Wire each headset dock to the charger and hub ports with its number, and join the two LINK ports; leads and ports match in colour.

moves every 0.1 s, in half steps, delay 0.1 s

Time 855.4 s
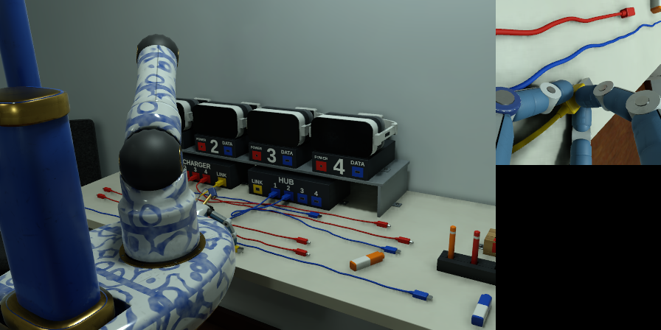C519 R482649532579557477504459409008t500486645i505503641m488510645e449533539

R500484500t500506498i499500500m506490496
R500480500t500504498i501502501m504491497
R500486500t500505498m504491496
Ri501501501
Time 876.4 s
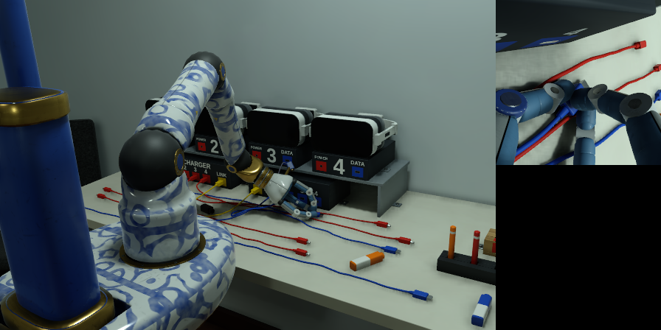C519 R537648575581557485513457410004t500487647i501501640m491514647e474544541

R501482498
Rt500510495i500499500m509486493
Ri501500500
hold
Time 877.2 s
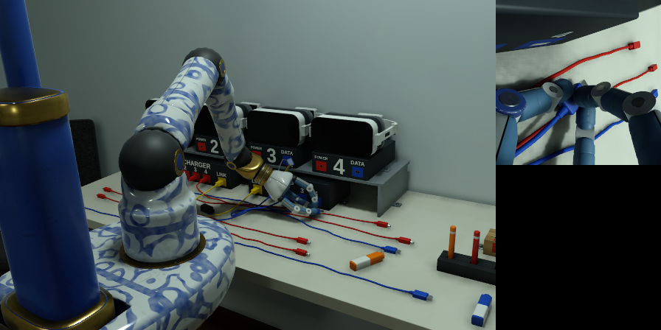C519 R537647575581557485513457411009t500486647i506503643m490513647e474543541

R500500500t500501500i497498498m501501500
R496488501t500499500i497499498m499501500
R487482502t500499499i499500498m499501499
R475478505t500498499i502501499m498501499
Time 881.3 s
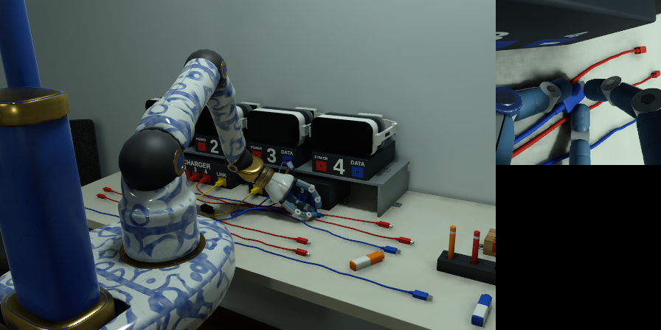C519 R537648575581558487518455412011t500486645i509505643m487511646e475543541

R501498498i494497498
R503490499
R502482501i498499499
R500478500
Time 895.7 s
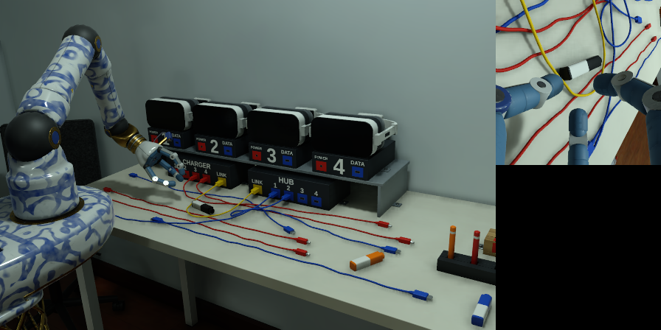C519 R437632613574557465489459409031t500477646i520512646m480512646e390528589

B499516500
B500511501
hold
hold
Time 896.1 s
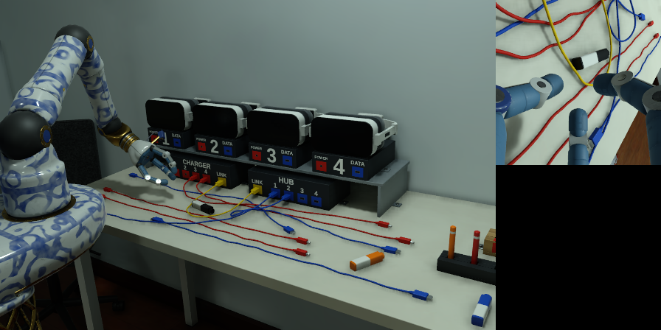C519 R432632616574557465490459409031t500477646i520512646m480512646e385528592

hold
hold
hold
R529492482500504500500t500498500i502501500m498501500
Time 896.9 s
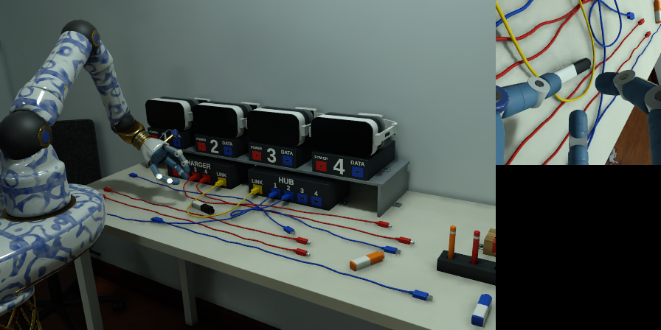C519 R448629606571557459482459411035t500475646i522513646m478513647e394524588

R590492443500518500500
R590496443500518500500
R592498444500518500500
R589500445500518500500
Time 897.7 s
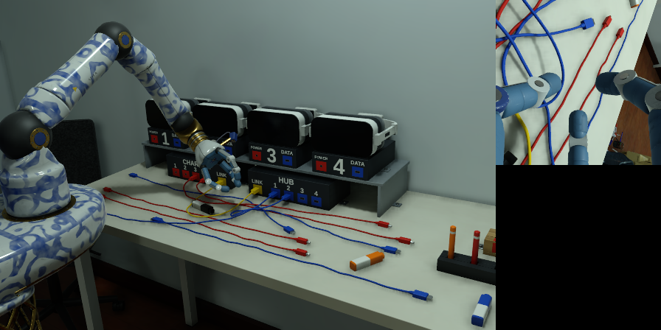C519 R488628580557557441458459419035t500475646i522513646m478513647e417529579

R589524447500518500500
R583540453500516500500
R572552460501516498500
R553558467503512499500
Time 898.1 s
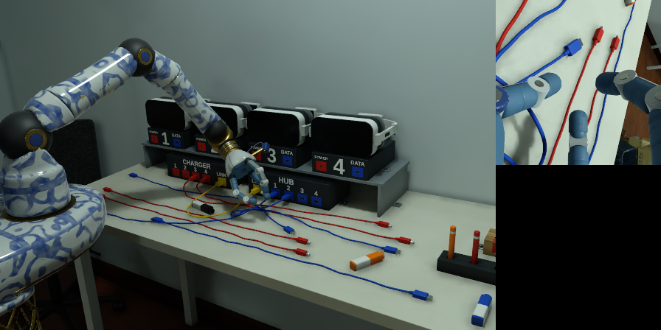C519 R506636570548557433447458426035t500475646i522513646m478513647e431542576

R534552473503506499500
R515532486500502500500
R503510497500500500500
hold
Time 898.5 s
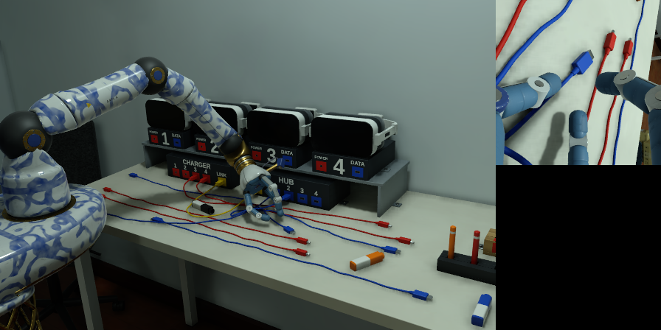C519 R510644566546557432445459428035t500475646i522513646m478513647e435550575

hold
R513500481500494500500
R526500460499490502500
R530502453499490502500e508490488
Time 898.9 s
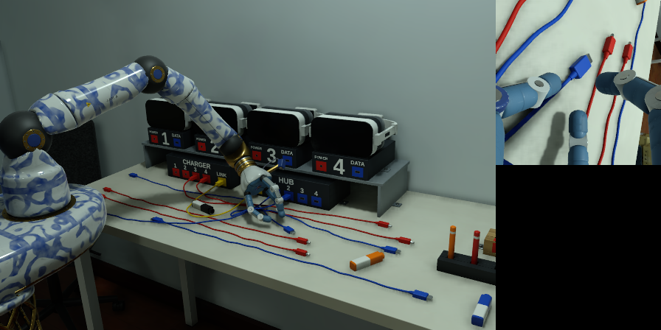C519 R513644562548557434448458426035t500475646i522513646m478513647e436548573

R528506459499490502500
R520514471
R515516480500498500500
R508512490
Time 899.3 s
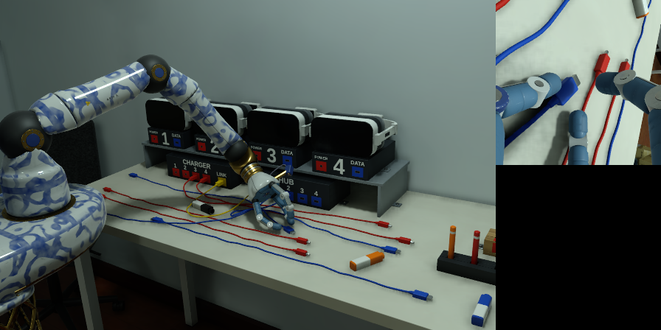C519 R518646555551558436451457424035t500475646i522513646m478513647e438549571

hold
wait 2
R500500500
R500504500
R500506500
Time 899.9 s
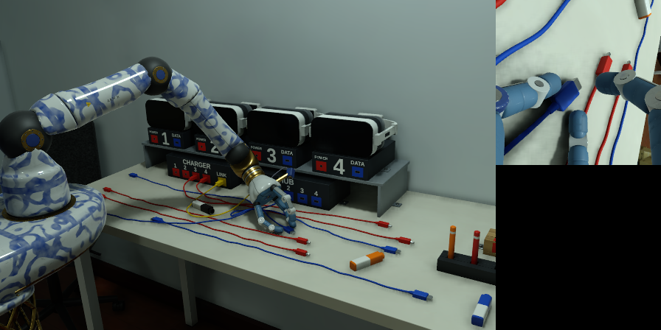C519 R518647554551557436451457424035t500475646i522513646m478513647e438550571

R500508500
R500498500
Rt500498501
Rt500498501
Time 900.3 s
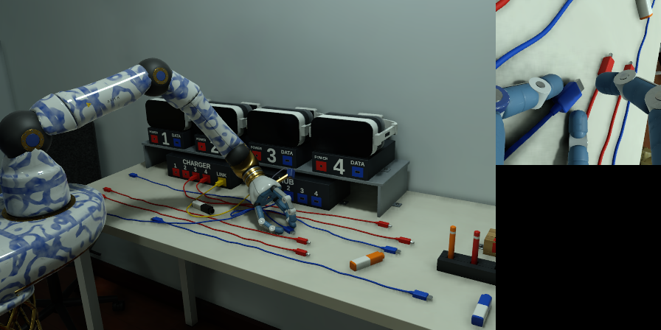C519 R518647555551557436451458424035t500475646i522513646m478513647e438549571

Rt500499500
R500500500
hold
R500502500t500505500i496498500m504498500
R500506500t500510500i491495500m509495500
R500508500t500511500i490494500m510494500
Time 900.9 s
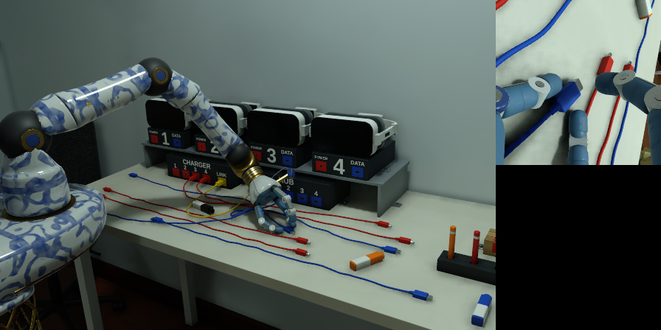C519 R518648555551557436451458424028t500479646i520511647m480511647e439550571

R498508499t500505501i495497500m505497500
R499506497t500502499i496498498m505497498
R499508497t500504497i493496495m509493494
Rt500508495i489494493m513490491
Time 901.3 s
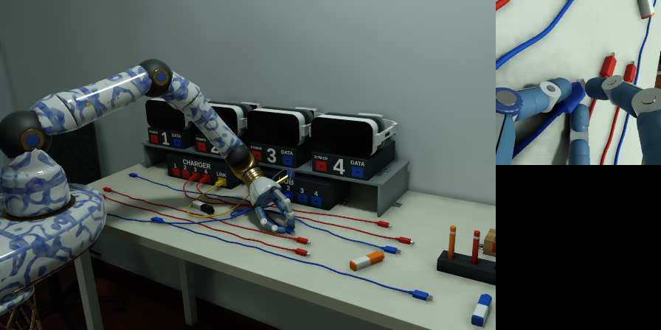C519 R519649555551557436451458424015t500485646i512507645m486510647e439551571

Rt500507496
R498502499t500508497m511489493
R498496499m509488494
R498488499i499499500m508487494
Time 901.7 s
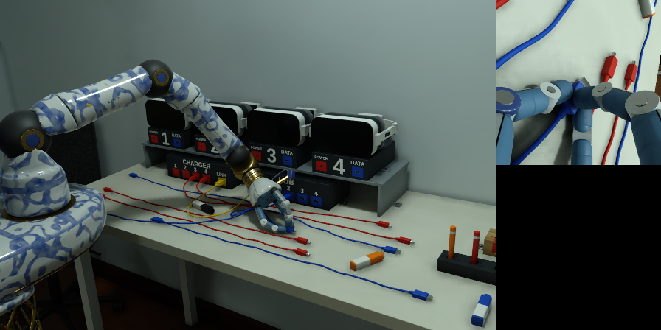C519 R518649555551557436451458424007t500485645i503502640m489511645e439551571

R501480498t500507497i501501501m505488495
R500480500t500504498i505503504m500491498
R500490500i507504504m499492499
hold
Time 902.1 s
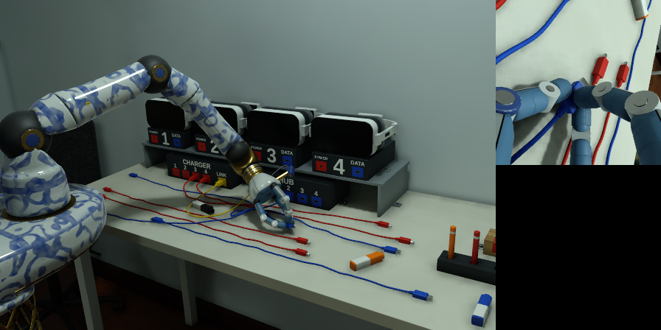C519 R518645555551558436452458424011t500484646i507504642m486509646e438548571

Rt500504498i503502501m502493498
Rm504494497
R499488502500498500500t500505498i498499499m507492496
R499464502500496500500
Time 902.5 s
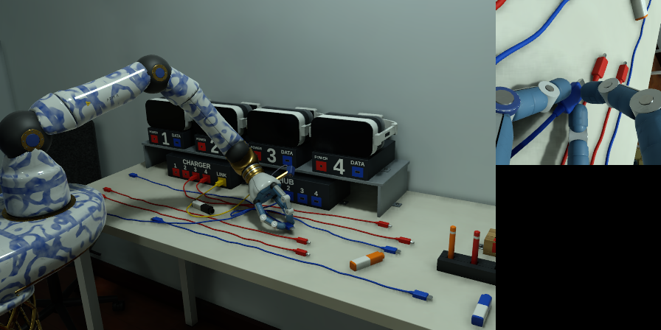C519 R518644555551558436452457423014t500484646i509506643m485509646e438547571

R499454504501488498500
R501466504499474497500t500506498
R499482504498466499500
R498488508500464500500
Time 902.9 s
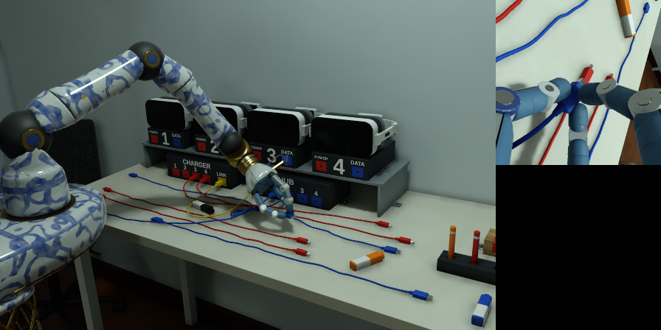C519 R519637556562557445465457416012t500484646i508505643m485508646e433537571

R498488508501464498500
R499490510499464497500
R499494510498464499500
R499498510500464500500
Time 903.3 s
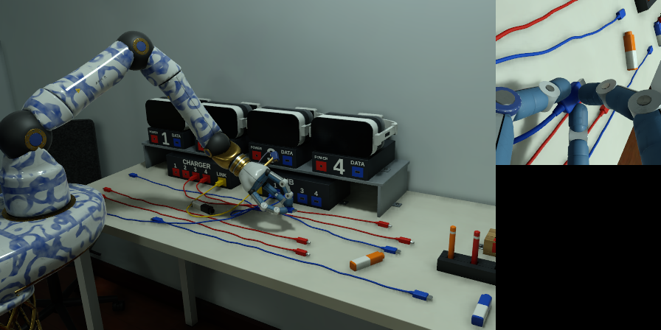C519 R519635559575556464488457410012t500484646i508505643m485508646e427532574

R499500510501464498500e492488499
R500500513501464498500e508484482
R501500515500464500500e522480465
R501502515501462498500t500507496i499499499m507492495e529482455
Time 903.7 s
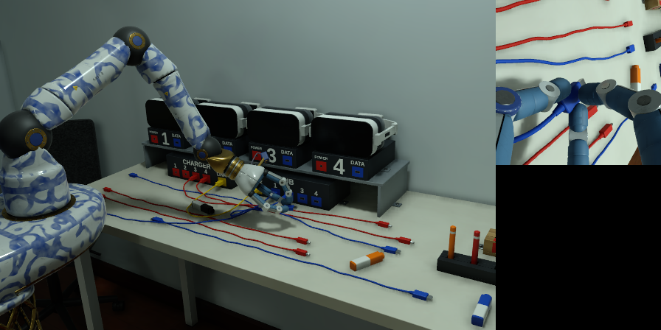C519 R519635562582555485513457411012t500484646i508505643m485508646e428529571

R502502513501462498500t500509496i497498498m509491494
R502502513503462499500t500510495i495497497m511489493
R504502514503462499500t500511495i494497497m512488492
R504502514503462499500t500512494i494497496m514486490
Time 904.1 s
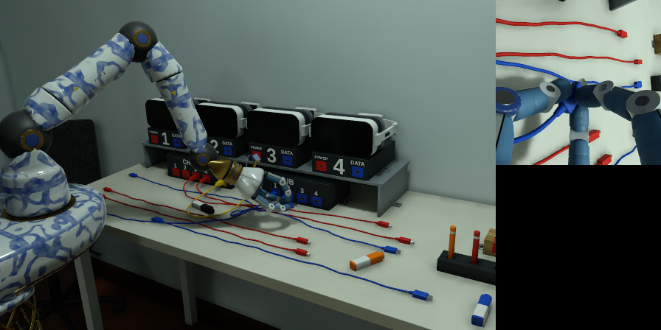C519 R519636565583555508536457417008t500485646i504502640m486509646e435527560

R505502512501462498500t500513493i494497496m515485489
R506502513501462498500
R506504513503462499500i498499499
R506504513503462497500m513483490
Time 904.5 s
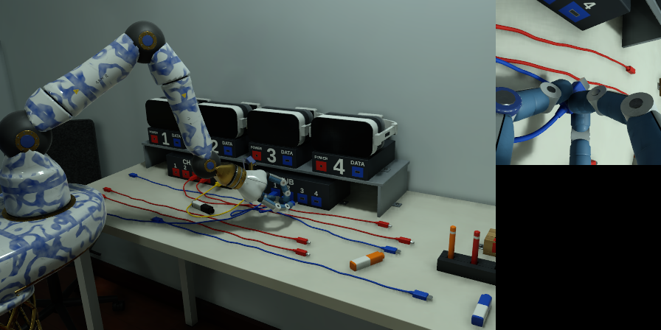C519 R520637568578554530557457430005t500486645i499500637m487510646e441527550

R507504511503462497500
R507504511503462499500e525514456
R509502511503462499500
R509504511501462498500
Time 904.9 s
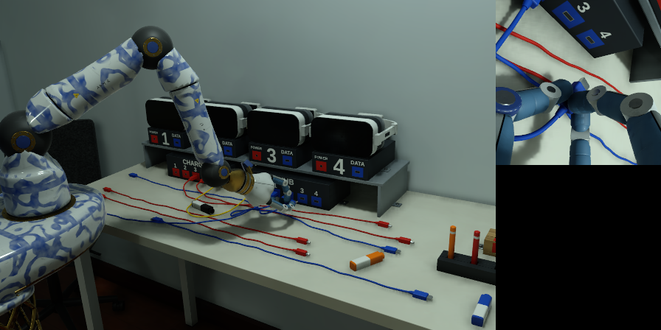C519 R520639572567553552574458448005t500486645i499500637m487510646e447530540

R510504509501462498500
R510504509503462499500m512482490
R510504509503462499500
R510506509503462499500
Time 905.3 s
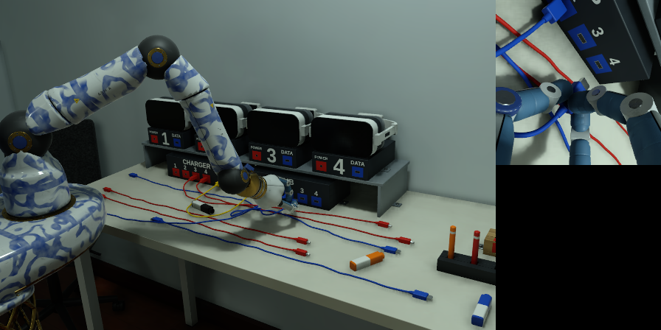C519 R522640574551552569585458469005t500486645i499500637m487509646e451535533

R511506512503462499500t501511495i502501502m510484492
R511506510503464499500i501500501m511483491
R513512517501472498500t501509496i505503503m506486494
R522524530500486500500t501505498i508504505m503491497
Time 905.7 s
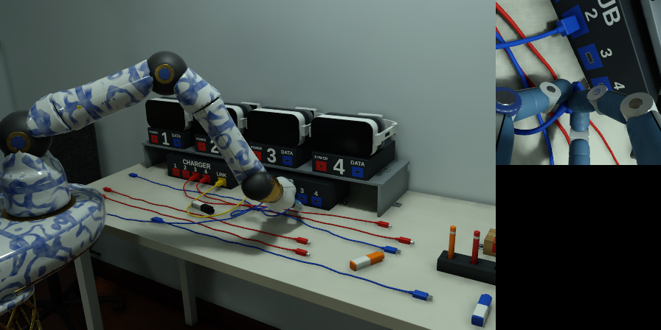C519 R524642578532551580590457492005t500485646i500500639m486509646e455544530

R522526535
R512514521t501506497i504502502m506491496
Rt501508496i499499499m509489494
Rt501506497i501500500m506492496
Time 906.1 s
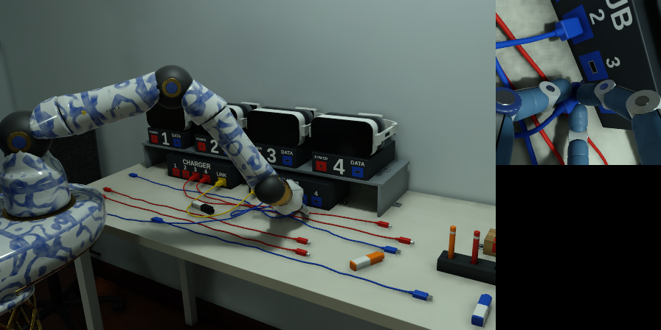C519 R526645582530551580590457493011t500485646i506503642m485508647e456550532

hold
R500498500498498499500
R499498502496492501500
R501498504495488503500
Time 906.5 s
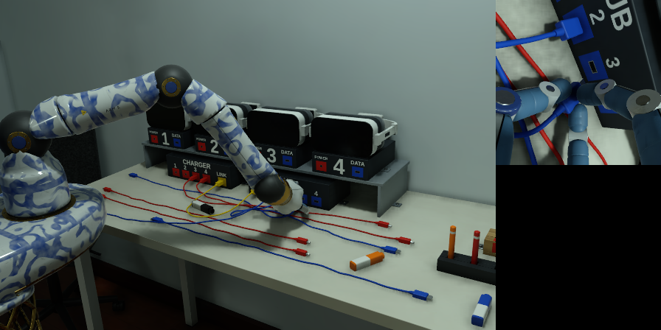C519 R526645582528552580590457496012t500485646i507503642m485508647e456550533

R503498505495488503500
R501498503495492503500
R499500502497496501500
hold
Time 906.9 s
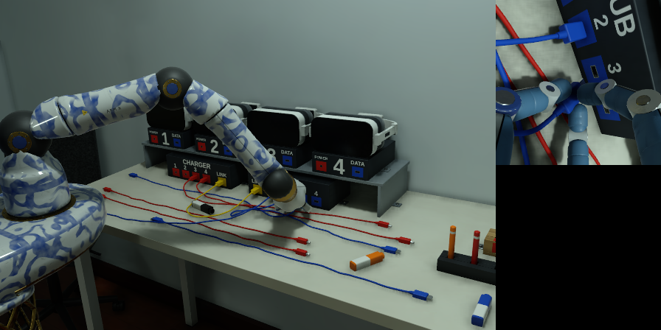C519 R526645583522555580591459503012t500485646i507504642m485508647e456551534

R500500500
hold
R499500502
R501500509
R502498513
R502498513
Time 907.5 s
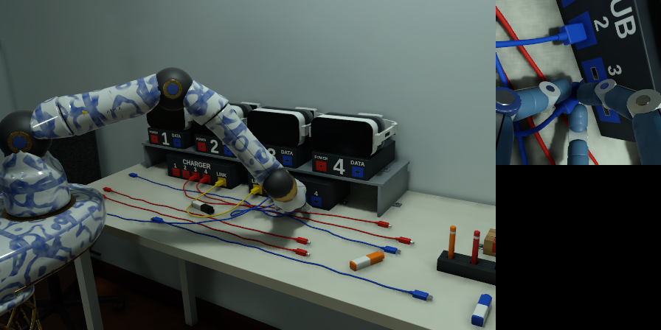C519 R527645585522555580591459503012t500485646i507504642m485508647e456552535

R502498513
R502500513
R503498511
R506498508498500499500
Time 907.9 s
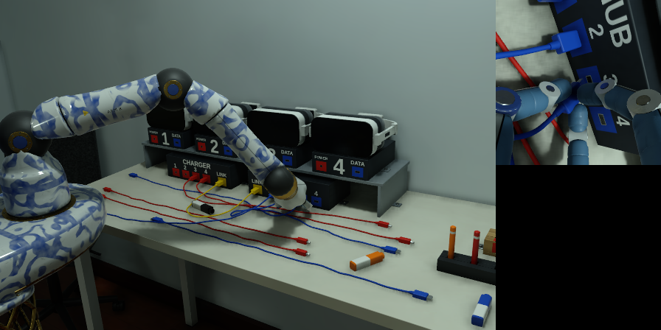C519 R527645587522555580591459503012t500485646i507504642m485508647e456552536

R509500505
R510500503
R510498503
R508500502
